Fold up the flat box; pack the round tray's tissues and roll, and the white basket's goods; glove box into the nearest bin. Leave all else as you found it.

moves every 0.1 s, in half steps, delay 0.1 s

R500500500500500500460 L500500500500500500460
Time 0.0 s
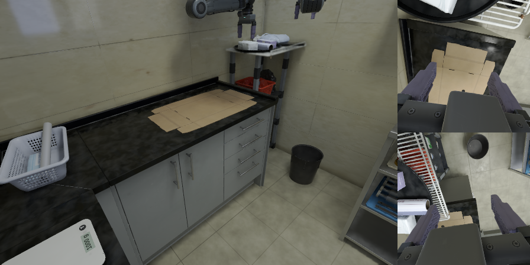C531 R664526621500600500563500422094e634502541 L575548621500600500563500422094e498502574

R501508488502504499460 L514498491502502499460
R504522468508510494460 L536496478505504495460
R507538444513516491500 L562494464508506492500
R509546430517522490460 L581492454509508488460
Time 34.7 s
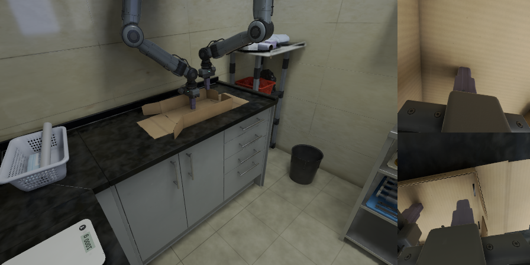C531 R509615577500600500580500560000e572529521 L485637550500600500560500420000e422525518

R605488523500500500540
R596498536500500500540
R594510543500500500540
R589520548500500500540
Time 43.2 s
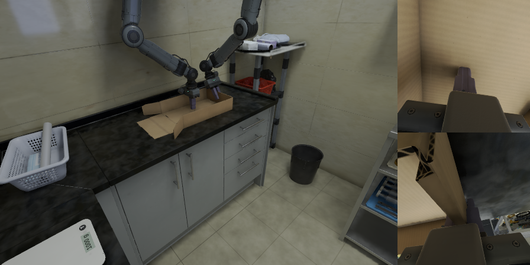C531 R527629566533586462580495559014e558527538 L485637550500600500560500420000e422526518

hold
hold
R504502501503498497508
R502510500
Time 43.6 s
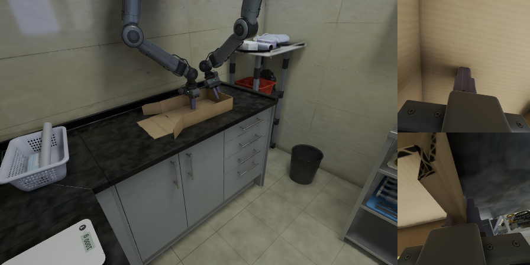C531 R527629566535586463580493560014e558527538 L485637550500600500560500420000e422526518

R502512500
R502516500
R502518500
R502518500
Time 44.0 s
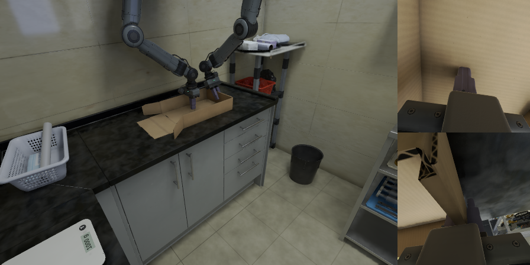C531 R527629566535586464580493560015e558526539 L485637550500600500560500420000e422525518

R502518499
R504516499
R503514497
R503512497
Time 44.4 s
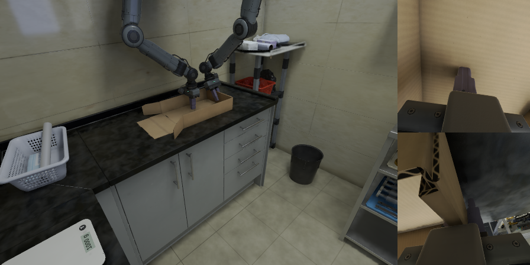C531 R527631567535587465580492560017e557526540 L485637550500600500560500420000e422526518

R503512495
R503514495
hold
hold
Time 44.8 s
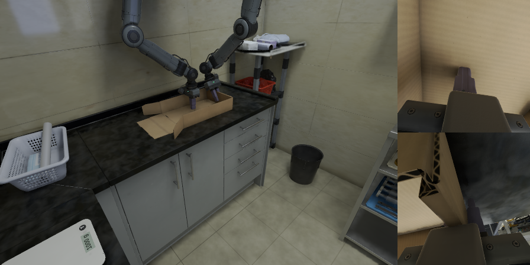C531 R526632567534588466580492560017e558526540 L485637550500600500560500420000e422525518

hold
R500500500500500500500
hold
hold
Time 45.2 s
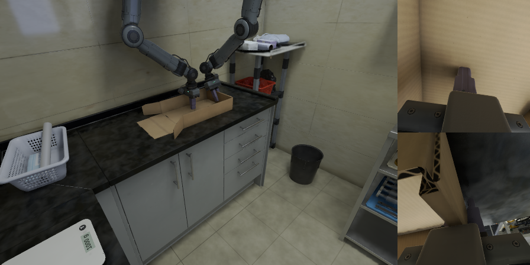C531 R526632567533589467580493560016e559527539 L485637550500600500560500420000e422526518

hold
hold
R502500500500500500500
hold
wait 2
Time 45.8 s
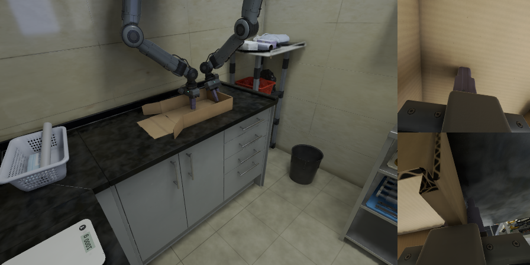C531 R526632567532589467580494560016e559527539 L485637550500600500560500420000e422526518

R502500500500500498517
hold
hold
hold
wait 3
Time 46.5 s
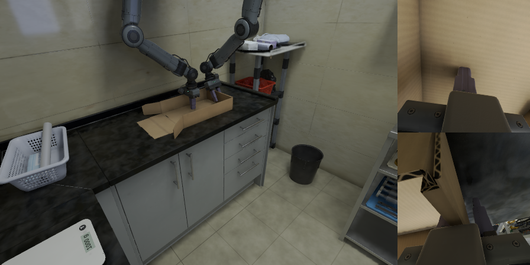C531 R526632568532589467580493560033e559527539 L485637550500600500560500420000e422526518

hold
R506494491503500503500 L492494498
R510484486506502510500 L486470499500498500500
R504454484510500519500 L484444500500484500500
R495426495516500527500 L479428501500468500500
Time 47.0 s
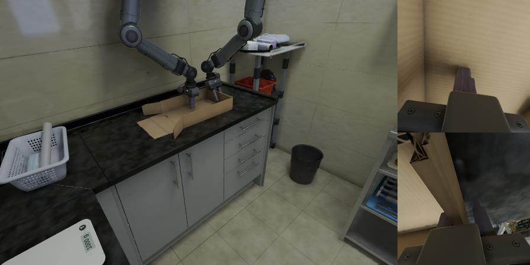C531 R527630566529591470580494559033e563528534 L483634550500600500560500420000e419525516

R490424491521500524500 L473422502500462500500
R478440482522500520500 L462426503500462500500
R451466466522498518500 L443442507500462500500
R428492450523500516500 L425464505500462500500
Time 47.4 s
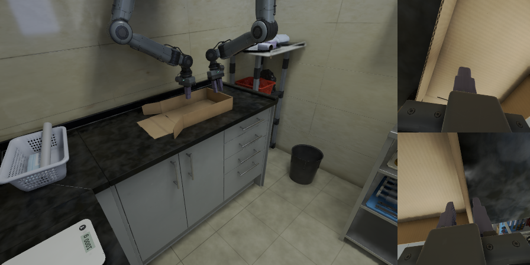C531 R526616564514597482581499559033e576528516 L479619550500600500577500436000e411519506

R422518440519500515500e540494540 L413484504500462500500
R425540443513500513500e514498553 L410496505500462500500
R441560455508500508500e481504545 L412502508500462500500
R455572466 L410502505500462502500
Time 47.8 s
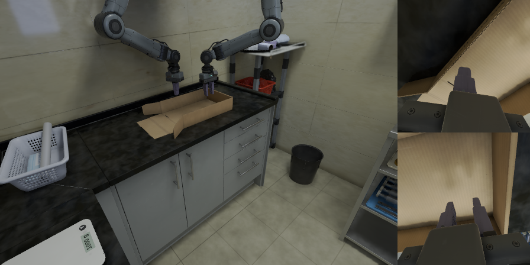C531 R509617552502600498580500560033e584527522 L460612551501600500593499464000e409513491

R470570478 L409504501500462502500
R486560490 L411508501500464500500
R497546497 L414518498500464500500
R500534500 L423530496502462500500
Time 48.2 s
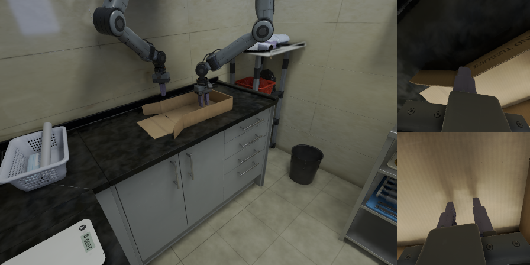C531 R502632547501600500580500559033e575528527 L440613552501600500600499492000e415509481

R500524500 L444546495500462502500
R500518500 L465556492500462502500
R500520500 L458546467500462500500
R500526498 L442530435500464500500e510486474
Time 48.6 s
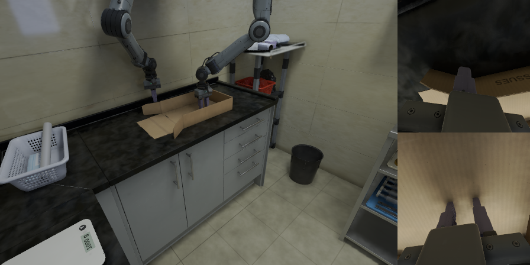C531 R502637547500600500580500559033e572529528 L427623551500600500598500521000e421512481

L466514412500464502500
L506500407501464502500
L549492415500466500500
L573490437500470500500
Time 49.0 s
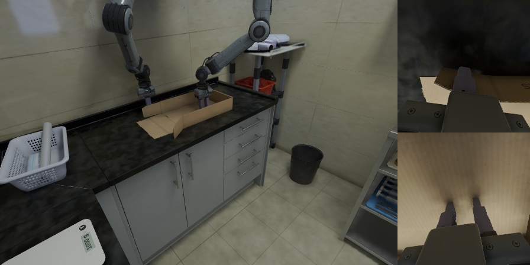C531 R502637547500600500580500559033e572529528 L422626534500600500588500547000e427506472

L585486473500482500500
L585484504
L578486533
L565488553
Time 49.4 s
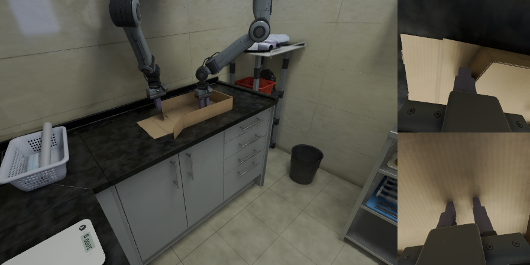C531 R502637547500600500580500559033e572529528 L440624526501600500580500560000e437502466

L543492576
L526492580
L522474530
L525456463
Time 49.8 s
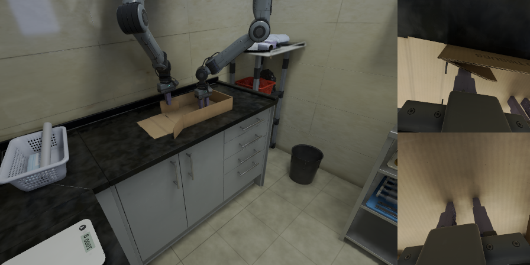C531 R502637547500600500580500559033e572529528 L450623539500600500580500560000e440509473

L530456425
L534468420
L535482414
L534494411
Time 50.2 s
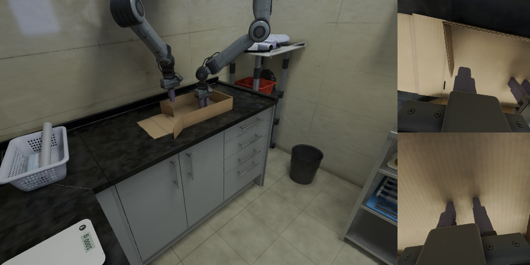C531 R502637547500600500580500559033e572529528 L458614529501600500580500560000e438500464

L534500409e501462471
L536500410e504464476
L536498412e510466478
L536500410e509470480
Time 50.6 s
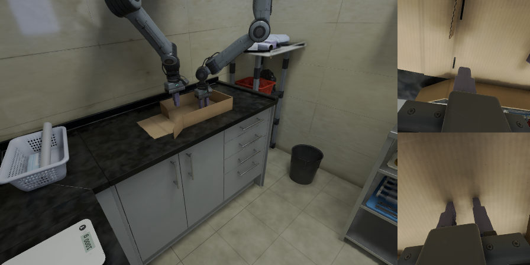C531 R502637547500600500580500559033e572529528 L466613511501600500580500560000e439491457

L536500410e486484490
L539502413e464500504
L542508418e466516514
L545516422e478530522
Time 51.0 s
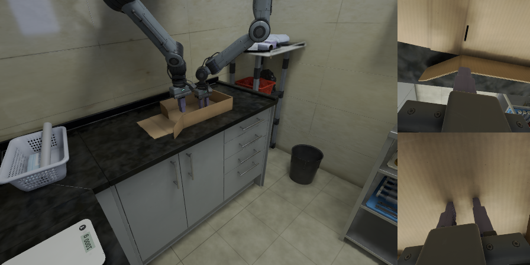C531 R502637547500600500580500559033e572529528 L475613491501600500580500560000e436487455

L533542440e490548533
L514562460e508550535
L502544482e514530520
Le507510506
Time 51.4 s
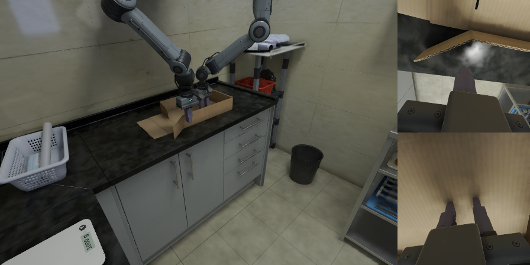C531 R502637547500600500580500559033e572529528 L483620476500600500580500560000e434496461

hold
L496500501
L490502498
R500524500 L456510479
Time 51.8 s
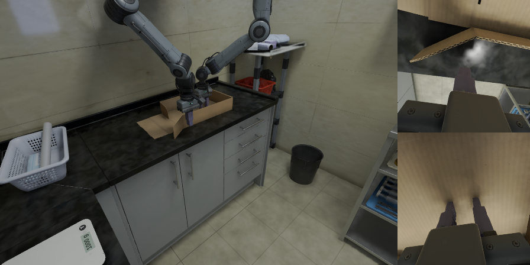C531 R502637547500600500580500559033e572529528 L484624475501600500580500560000e435497462

R500520500 L420518466
L402512495
L408502540
L431496572e440498517
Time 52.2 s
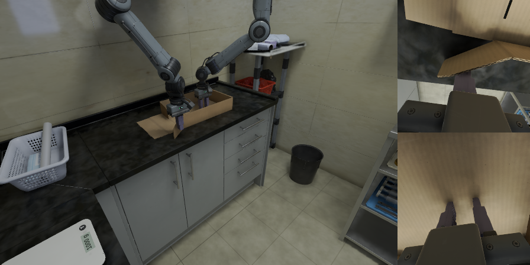C531 R502637547500600500580500559033e572529528 L470626471500600500580500560000e427494461

L460492591e458508521
L496488596e485516519
L527486585e508524516
L553488568
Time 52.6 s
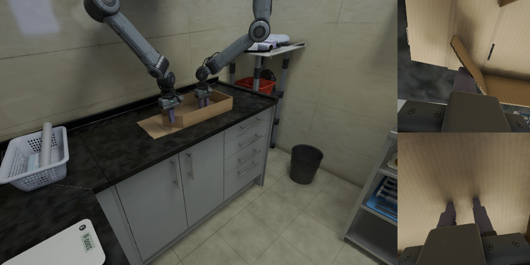C531 R502637547500600500580500559033e572529528 L460625487500600500580500560000e417495465

L570490552
L583494524
L581494505502500500500
L521472505
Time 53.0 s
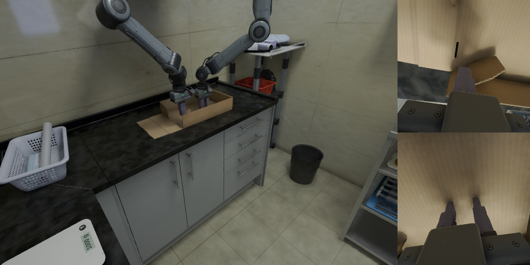C531 R502637547500600500580500559033e572529528 L476623500501600500580500560000e426502468

R496500499 L494500501500500500540
L491520494500500500540
L509510496500500498540
L502500499500500500540
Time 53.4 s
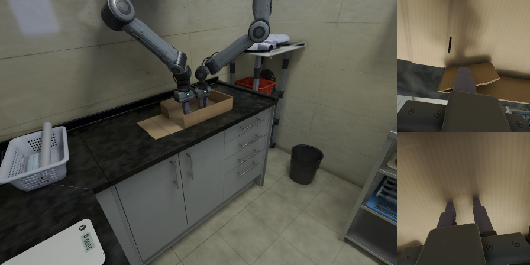C531 R501636546500600500580500559033e572529527 L479622500500600500580500560000e429503468

L498500500500500500540
L502500500500500500540
L500502500500500500540
hold
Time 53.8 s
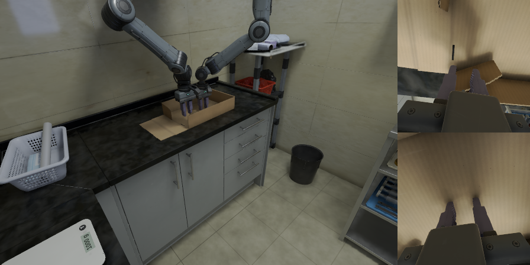C531 R501636546500600500580500559033e572529527 L479622500500600500580500560035e429502467

hold
hold
hold
hold
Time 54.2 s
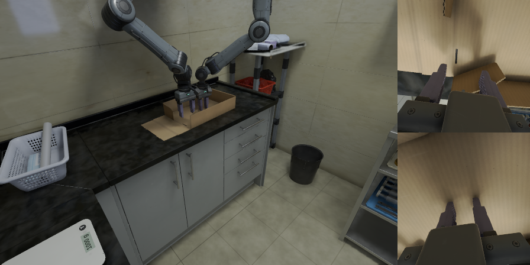C531 R501636546500600500580500559033e572529527 L479622500500600500580500560060e429502467

R500504500 L493474502
R500506500 L479450503
R500508500 L446454493500498500500
R500510500 L415472484e426456490
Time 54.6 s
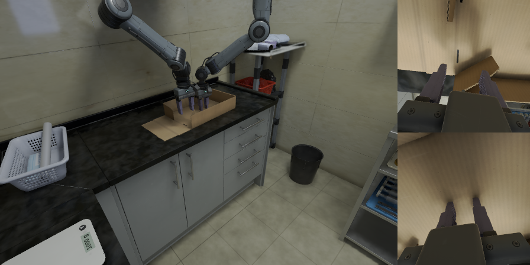C531 R501637546500600500580500559033e572529528 L478616501501600500580499560060e426499465

R500512500 L399488484500496502500e400466515
L396502487e385478542
L398512480500496500500e389482558
L403520466e406482558
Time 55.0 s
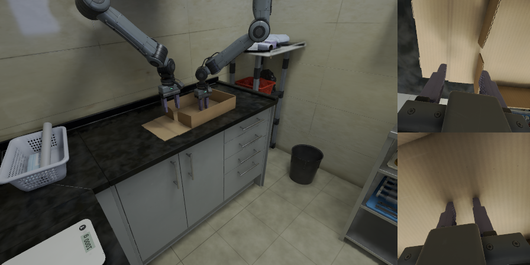C531 R501637546500600500580500559033e572529528 L457613497500600500579500561060e406492468

L412526454500496500500e431484549
L417528445e452486536
L420530440498496500500e473486518
L423534442e488492505
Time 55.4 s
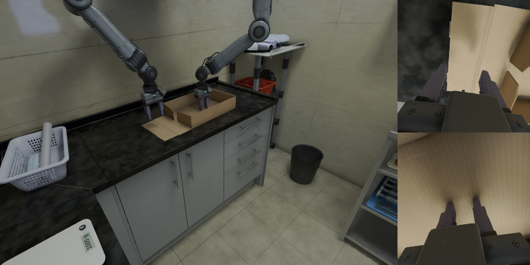C531 R501637546500600500580500559033e572529528 L437618488500600500577500564060e390488479

L432544449500498500500
L446556460500496500500
L470560478
L491554494
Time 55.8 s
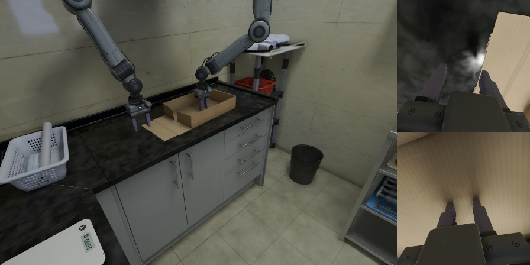C531 R501637546500600500580500559033e572529528 L423628477500600500575500566060e390490479

L507536506
L513518513
L515508516
L515506516
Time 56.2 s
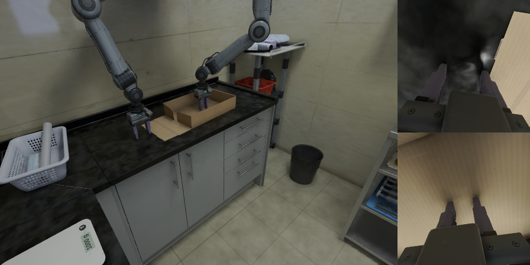C531 R501637546500600500580500559033e572529528 L423637477500600500575500566060e396496480

L510506511
L511502513
L511490513
L513474513
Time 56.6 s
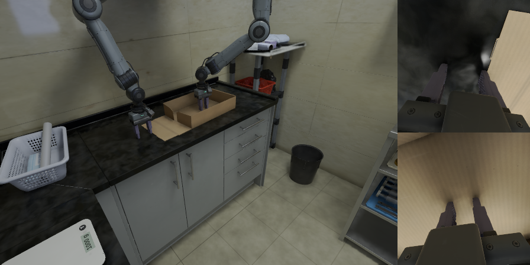C531 R501637546500600500580500559033e572529528 L424637478499600499575501566058e397497480

L517458516
L520452521e471470501
L525454525e472474504
L530460530e481480502
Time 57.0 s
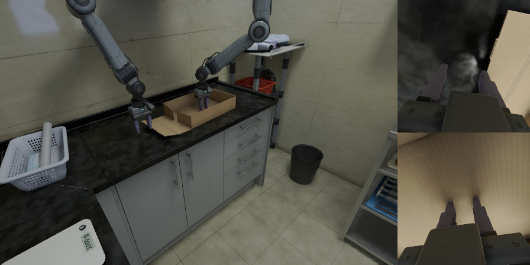C531 R501637546500600500580500559033e572529528 L425629479499600498575502566058e392491480

L532470530e490488500
L525482525e496496501
L495512497e502504500
L466540471e513514499
